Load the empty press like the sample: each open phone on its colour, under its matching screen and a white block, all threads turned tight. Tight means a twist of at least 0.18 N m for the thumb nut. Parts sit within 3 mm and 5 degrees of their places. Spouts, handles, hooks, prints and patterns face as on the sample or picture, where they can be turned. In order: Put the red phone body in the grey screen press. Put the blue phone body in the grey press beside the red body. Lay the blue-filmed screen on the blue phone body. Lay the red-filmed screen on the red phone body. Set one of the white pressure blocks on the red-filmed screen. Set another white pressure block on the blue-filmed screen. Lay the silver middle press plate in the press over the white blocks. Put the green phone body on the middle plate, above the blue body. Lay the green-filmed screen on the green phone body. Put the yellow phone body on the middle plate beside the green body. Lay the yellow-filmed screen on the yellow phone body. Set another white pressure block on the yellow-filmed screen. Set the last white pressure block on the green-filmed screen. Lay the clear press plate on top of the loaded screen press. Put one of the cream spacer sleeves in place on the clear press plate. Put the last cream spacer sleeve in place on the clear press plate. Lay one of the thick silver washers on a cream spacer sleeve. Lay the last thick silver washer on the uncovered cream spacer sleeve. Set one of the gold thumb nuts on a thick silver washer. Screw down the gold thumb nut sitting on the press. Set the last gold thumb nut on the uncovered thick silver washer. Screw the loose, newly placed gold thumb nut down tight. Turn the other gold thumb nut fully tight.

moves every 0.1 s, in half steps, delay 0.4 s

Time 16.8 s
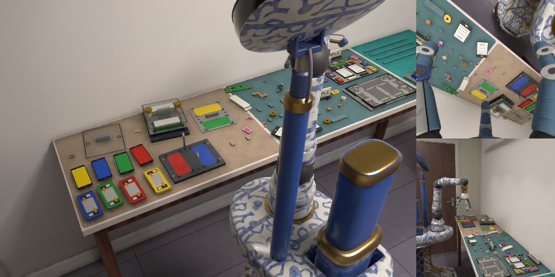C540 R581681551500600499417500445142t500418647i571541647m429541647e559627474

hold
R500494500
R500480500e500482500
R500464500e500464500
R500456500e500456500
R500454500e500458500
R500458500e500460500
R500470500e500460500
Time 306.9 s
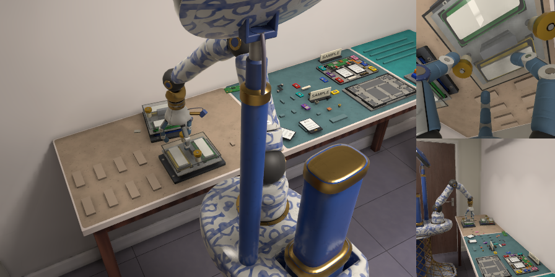C540 R466739537501600499447500415086t500447647i543525646m457525647e521628503

R477500503t500503500
hold
hold
hold
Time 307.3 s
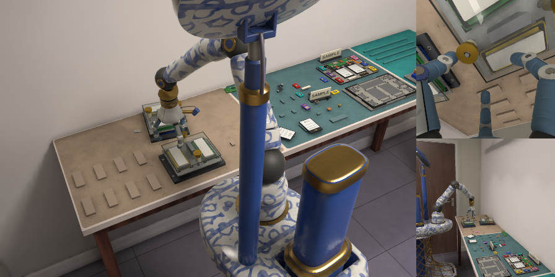C540 R459739538501600499448500415086t500447647i543525646m457525647e517631505

R503484496t500502500i498499500m502499500
R509470491t500508499i493496498m507496498
R532458474500502500500t500512493i489494492m510494492
R555454455500504500500t500512491i490494491m511494491
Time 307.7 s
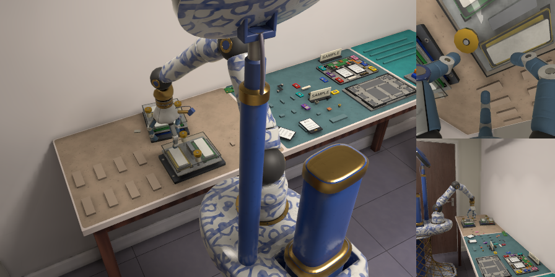C540 R457739538501600500448500415084t500450647i543525646m457525647e516631506

R575466437500506500500t500511488i489494488m511494488
R585486430499508498500t500511492i490494493m510494492
R583512431499506498500t500508495i491495495m509495495
R570532440497504499500t500505498i497499498m502499498
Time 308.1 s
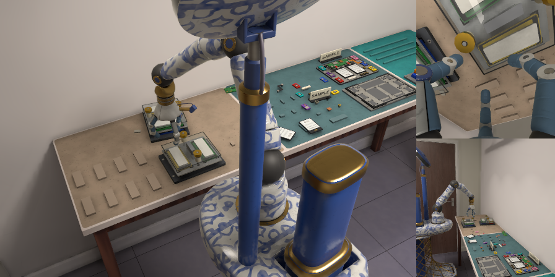C540 R462732534500600500447500415065t500459643i535520642m465520643e522624496

R544536463t500503499i497498499m504498499
R519530485497502499500t500503500i498499500
R507518496t500495503i496497498m505497498
Rt500502500i499499500m501499500
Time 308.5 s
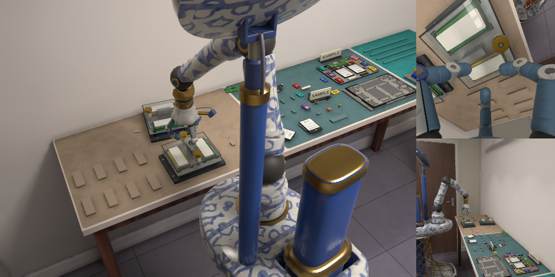C540 R480731520500600501443501418040t500471633i524514633m476514633e528616478

hold
hold
R497510499
R499520498502502499500
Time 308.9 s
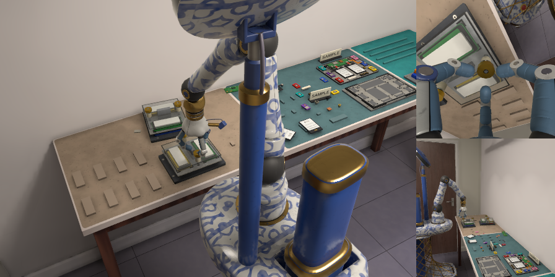C540 R484737516500600499442499419035t500472634i521512632m479512632e528616480

R500530500
R499536498
R498530501
R500518500
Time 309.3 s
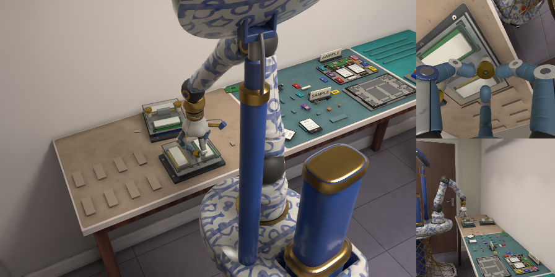C540 R484738516501600499441500419033t500475633i521512632m479512632e527617482

R502508499
R500502500
hold
hold
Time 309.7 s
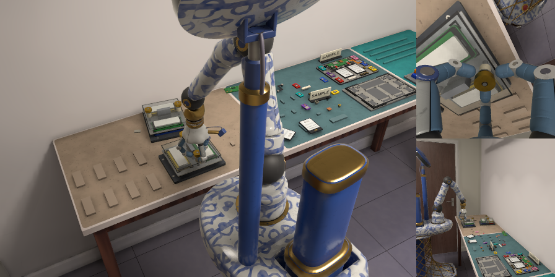C540 R484745516501600500441500419033t500475633i521512632m479512632e526619488

Rt500502500i498499500m502499500
Rt500504500i496498500m504498500
Rt500504500
Rt500504500i496498500m504498500
Rt500504500i497498500m503498500
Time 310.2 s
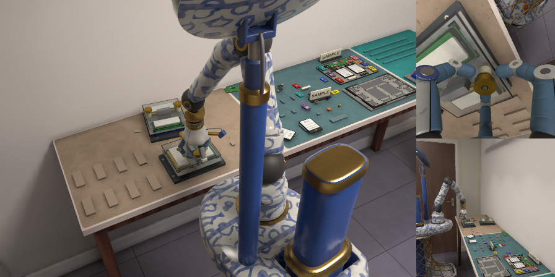C540 R484746516501600500441500419033t500475633i521512632m479512632e526619488

Rt500500499i499499499m501500499
Rt500502498i496498498m504498498
Rt500501499i497499499m503499499
hold
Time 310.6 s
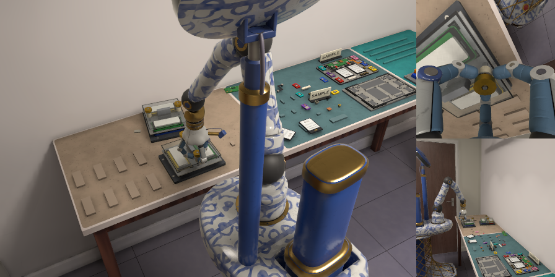C540 R484746516501600500441500419023t500480633i517509632m483509632e526619488

hold
Ri498499499
Rm501499499
hold
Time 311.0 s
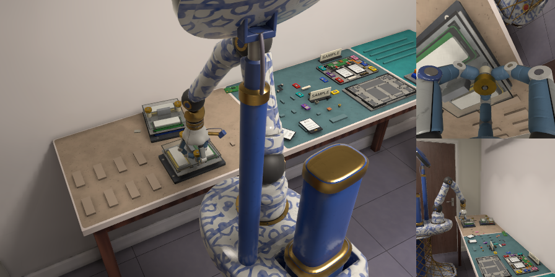C540 R484746516501600500441500419020t500481632i515509632m485509632e526619488

Rt500501499
Ri499498499
hold
hold
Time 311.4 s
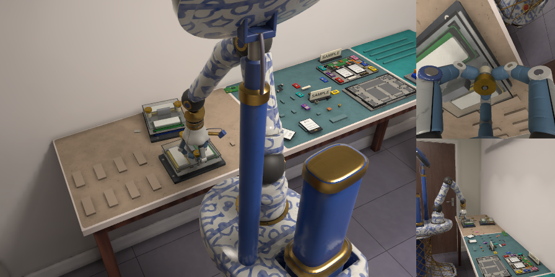C540 R484746516501600500441500419020t500481632i515509632m485509632e526619488

R500500500m502499499
R500502500i498499498
hold
Ri498499499
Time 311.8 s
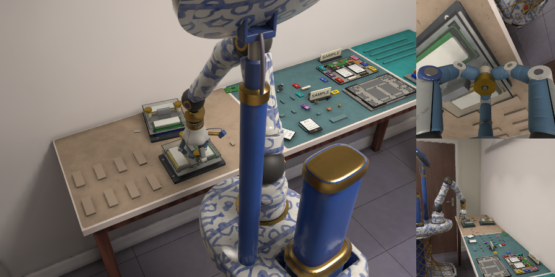C540 R484746516501600500441500419020t500481632i516508632m485509632e526619488

Rm501499499
hold
hold
R500500500500502500500i499500500m501500500
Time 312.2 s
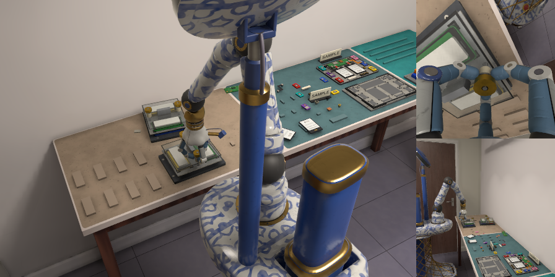C540 R484746516501600500441500419020t500481632i515508631m485508632e525619488

R500500500500504500500t500499500i501500500m500501500
R500500500500506500500t500498500i501501500m499501500
Rt500497500i502501500m498501500
R500498500500498500500t500497500i503502500m497501500
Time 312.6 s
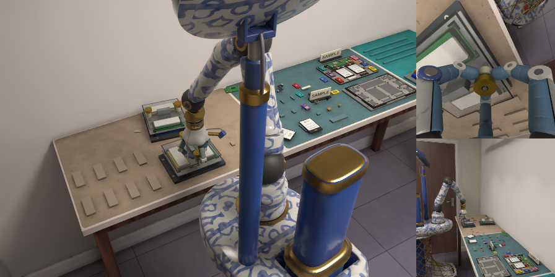C540 R484746516501600500441500420020t500481632i515508632m485508632e525619488

R501494502500494500500t500495500i505503500m494503500
R501488502t500490501i510506501m489506501
R501484502t500488505i514508507m486508507
R500484500t500484513i514508512m486508512
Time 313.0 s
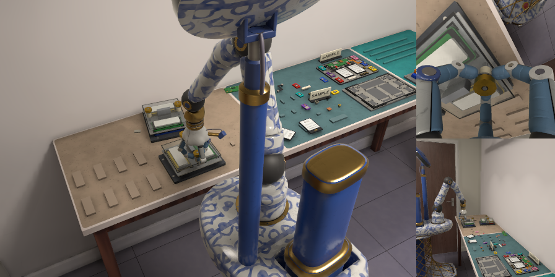C540 R484746516501600500439500421025t500478632i517509632m484510632e525619488

R500484500t500483513i516510513m484509513
R500484500t500486509i513508509m487508509
R500486500t500492503i508505504m491505504
R500488500
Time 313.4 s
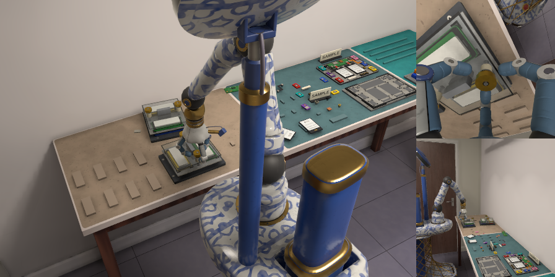C540 R484743516501600500441500420054t500465638i530517638m470517638e526618485

R500488500
R497492499t500499500
R492496498t500499500
R483498493
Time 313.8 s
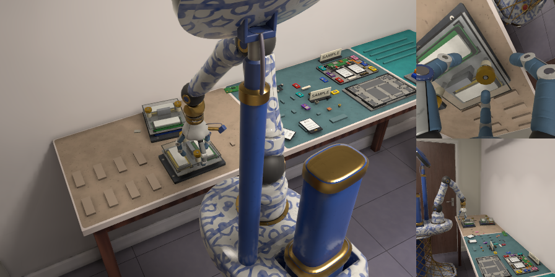C540 R484740516501600500441500420082t500451647i542524647m457525647e527617482

R476500490
R471500488
R469500489
R476500493
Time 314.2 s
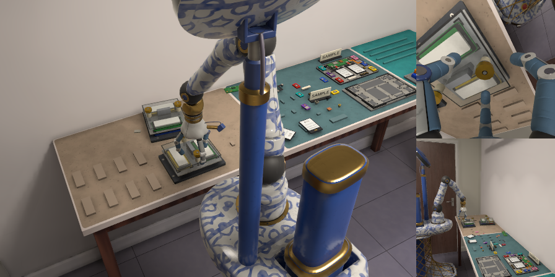C540 R482738516501600500440500420083t500450647i543524647m457525647e526617482

R485500492
R494500497
R497500499
hold
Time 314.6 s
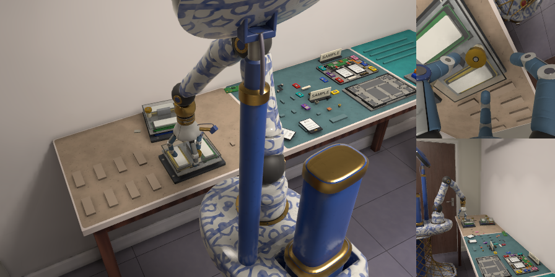C540 R476738513501600500441501420083t500450647i543524647m457525647e524618484

hold
R506500494
R514500488
R521498484
R526498484
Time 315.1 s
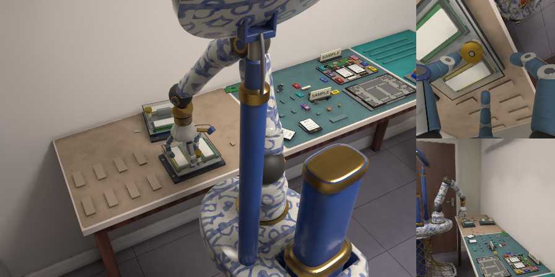C540 R475739513501600500441501420083t500450647i543524647m457525647e524618484

R524500478
R515500474
R505500470t500504500
R495500469
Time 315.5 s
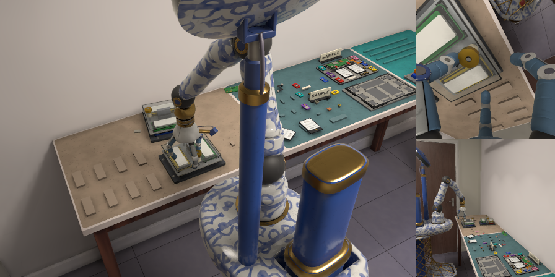C540 R478739511501600500441501419085t500448647i543524647m457525647e525617480

R482500475t500506500
R474500482
R467500493t500507499
R464500505
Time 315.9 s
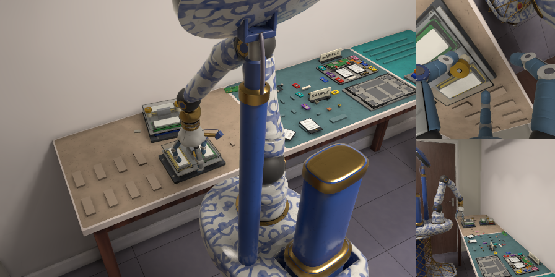C540 R481739505501600500440501420086t500446647i543524647m457525647e525615475

R470500516
R477500521t500499500
R488500524t500497501
R499500528t500496501
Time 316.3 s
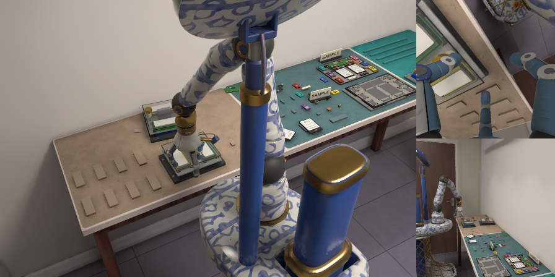C540 R476739501501600500440501420081t500454646i543524647m457525647e523616477

R511500528t500494501
R520502525t500492501
R528502514t500492501
R533500507t500492500
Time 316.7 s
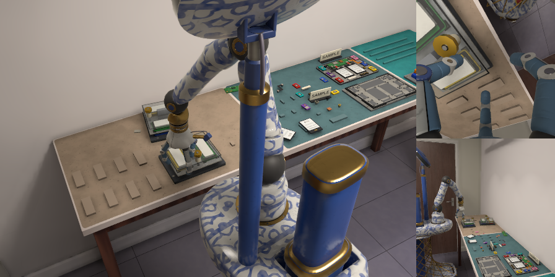C540 R472739506501600500441501420080t500456646i543524647m457525647e522618482

R543500500
R544500497
R529500498t500502500
Rt500504500
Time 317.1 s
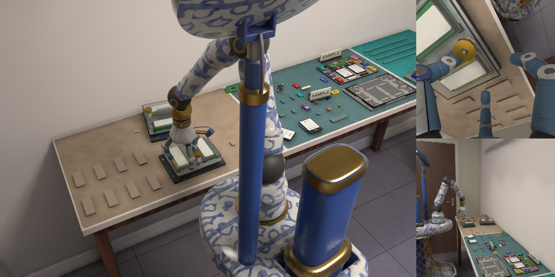C540 R475739511501600500441500419084t500449647i543524647m457525647e524617482

hold
hold
R501490502500490500500t500502500i498499500m502499500
R500482504500478500500t500507499i493496496m507496497
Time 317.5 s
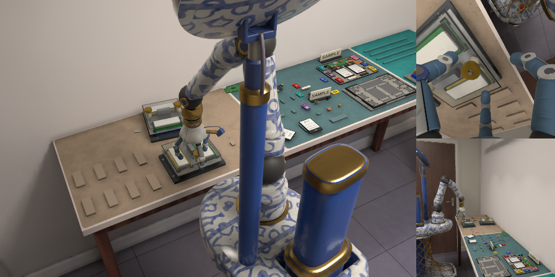C540 R483739511500600500441500420085t500447647i543524647m457525647e526616478

R500480509500458500500t500512493i490494492m510494493
R502482512500440500500t500512492i490494490m510494491
R503488514500432500500t500511489i489494489m511494489
R503492514500428500500t500512492i491495493m510494492
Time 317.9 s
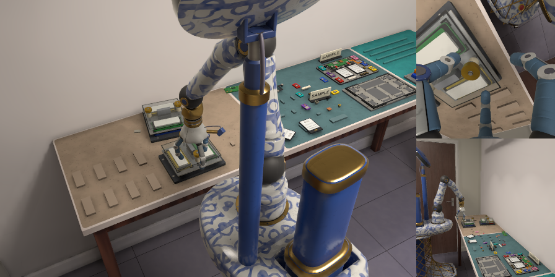C540 R483738511501600500445500416082t500450647i542524647m458524647e527616477

R503496514500428500500t500509494i496498496m503498495
R502498512500432500500i498499498m502499498
R502500508500448500500t500501501i498499499m502499499
R501504506500464500500t500499504i491495496m510495496
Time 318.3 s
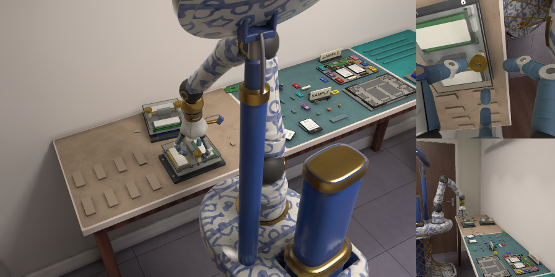C540 R483734513501600500488500401051t500465637i528516635m471517636e529616477

R502504504500482500500t500492504i498499500m502499500
Rt500501498
R500498500502500499500
Ri502501501
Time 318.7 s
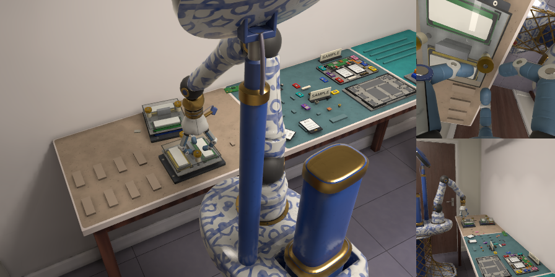C540 R483734516501600500533499406041t500472634i525514632m475514633e530616480

R500500500
R500502500
R500508500
R500518500
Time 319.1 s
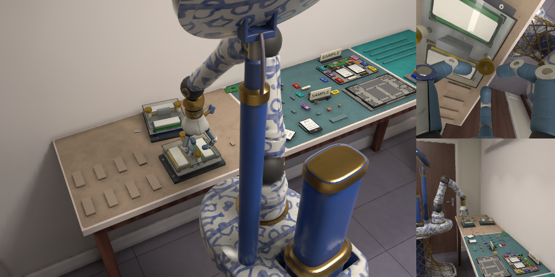C540 R484734516501600500537500407038t500472633i523513632m477513632e530616480

R502528499498500501500
R502532499
R503526501
R502516499
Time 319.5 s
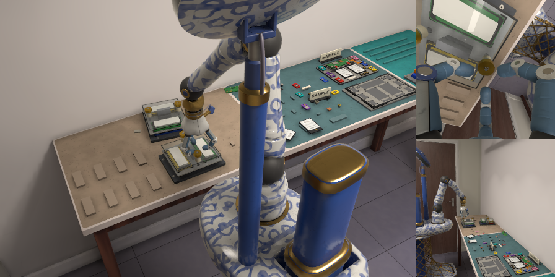C540 R484736516501600500537500407038t500473633i523513633m477514633e530617482

R500508500
hold
hold
hold
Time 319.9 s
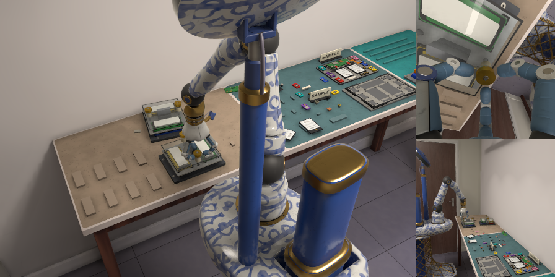C540 R484742516501600499537499407038t500473633i523513633m477514633e529619487

Rt500503500i498499500m502499500
Rt500509500i493496500m507496500
Rt500501499i499499499m501499499
Rt500504498i494496497m506496497
Rt500502500i497498500m503498500
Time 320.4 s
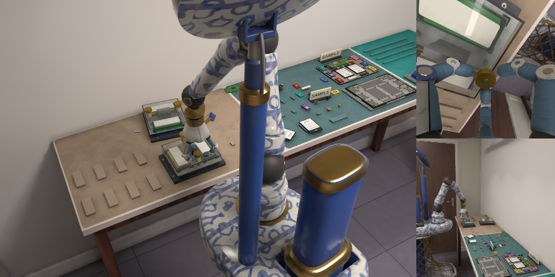C540 R484743516501600499537499407038t500473633i523513633m477514633e529619488

Rt500503501
Rt500503501i502501501m498501501
R500500500t500501498i496498497m504498497
Rt500505495i490495493m510494493
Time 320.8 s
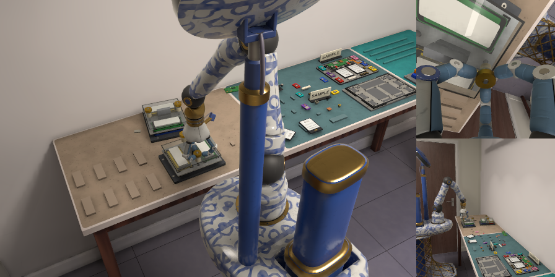C540 R484743516501600499537499407027t500479632i518510631m481511632e529619488

Rt500509493i485492489m516491489
R500500500500504500500i486492492m514492491
R500498500500520500500i487493492
R501498502500540500500t500508496
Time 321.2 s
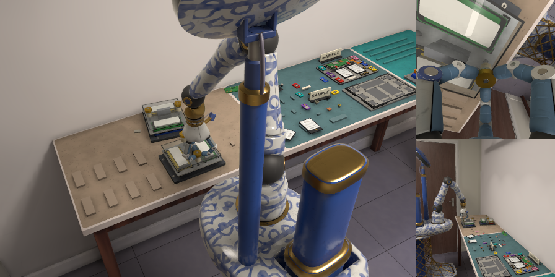C540 R484743516501600499537499407025t500480632i517510631m482510631e529619488

R501498502500570500500t500505497i492496495m508494495
R500498500500594500500t500506497i491495494m509494494
R500500500500604500500t500507496i489494493m511493493
R501500502500606500500t500509495i488493492m513492491
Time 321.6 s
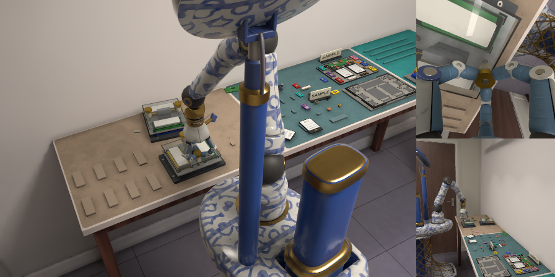C540 R484743516501600499523499403023t500480631i516509631m483510631e528619487

R501498502499606498500
R501500502499606498500
R501500502500604500500
R503498501500604500500
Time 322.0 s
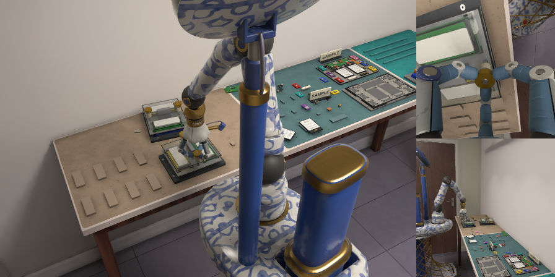C540 R484743516500600500450500414023t500480631i516509631m483510631e525618484

R503500501500604500500
R503500501500606500500
R503498501500604500500
R502500499500604500500m511490492
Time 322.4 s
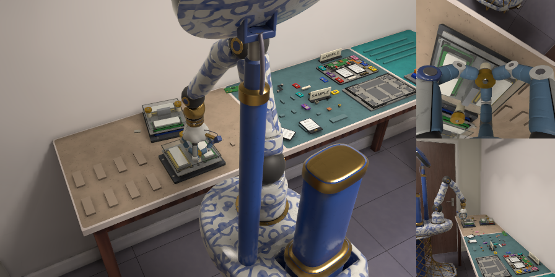C540 R484743516501600499403500476023t500481631i517509631m484511631e522618482

R502500499500604500500
R502500499500606500500
R502500499500606500500
R502500499500606500500i486495491
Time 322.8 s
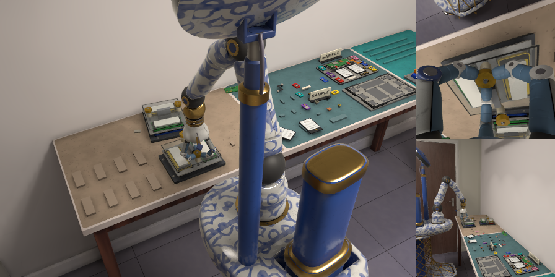C540 R484743516501600500416501554023t500481631i517508631m484511631e520617480

R500500500500604500500
R500500500500600500500
R500500500500576500500
R500500500500548500500i484497491m509490492
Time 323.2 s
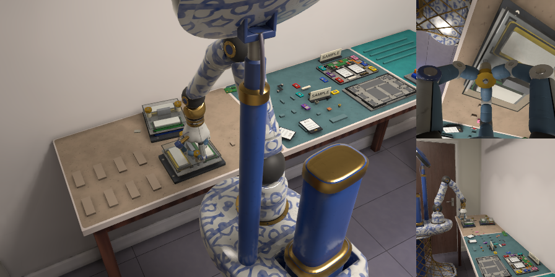C540 R484743516501600499481501598023t500481631i518508631m484511631e518617478

R498500501500524500500
hold
R500498500500502500500
hold
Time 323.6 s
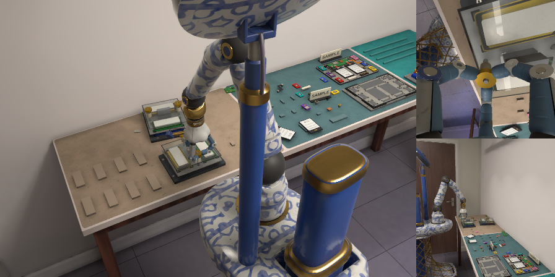C540 R484743516500600499537501593023t500480631i519507631m485511631e517617477

R498500501502504499500
R498500501502520499500
R500500500500540500500i483497491m509489492e502500504
R501500502500566500500
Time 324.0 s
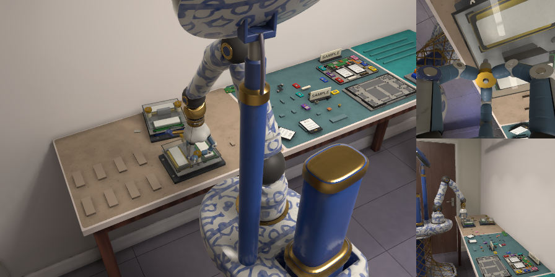C540 R484743516500600499540501592023t500480631i518507631m485510631e517617477

R499500503500586500500
R498500501500594500500
R501500502500592500500
R501500502500572500500i483499491m508488493
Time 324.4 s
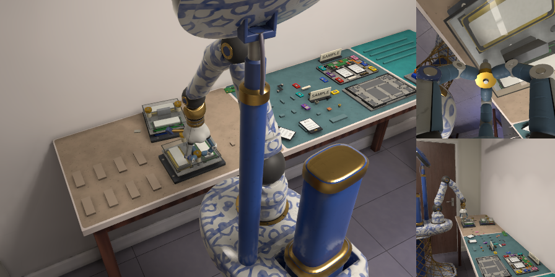C540 R484743516501600500565500576023t500480631i518507631m485510631e517617477

R501500502500548500500
R501498502500526500500i482503491m506484492
hold
Ri482506491m505482492
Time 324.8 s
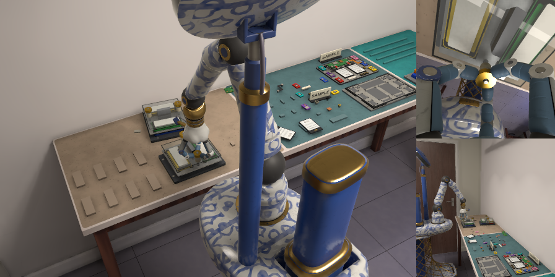C540 R484743516500600500597500523022t500480631i518504630m486513631e515617476

hold
hold
Ri481507491m504481491
hold
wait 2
